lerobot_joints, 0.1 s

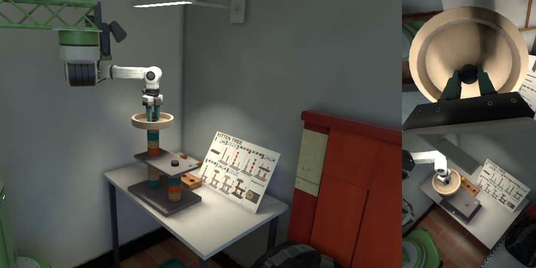R joints -89 83 92 116 -83 -91 38, 657 191 1130, 0 0 -100, 91 41 0, 36. Torso joints 594. Base. Camera 300 -1257 1541, 38 87 -31, 92 -39 4
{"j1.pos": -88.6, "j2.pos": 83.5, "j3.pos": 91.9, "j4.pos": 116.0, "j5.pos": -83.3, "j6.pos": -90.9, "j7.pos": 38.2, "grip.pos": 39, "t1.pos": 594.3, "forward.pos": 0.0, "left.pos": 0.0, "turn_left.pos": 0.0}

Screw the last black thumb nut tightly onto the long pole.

{"j1.pos": -88.8, "j2.pos": 83.6, "j3.pos": 92.1, "j4.pos": 115.9, "j5.pos": -83.5, "j6.pos": -90.6, "j7.pos": 65.4, "grip.pos": 32, "t1.pos": 594.7, "forward.pos": -0.1, "left.pos": 0.0, "turn_left.pos": 0.0}
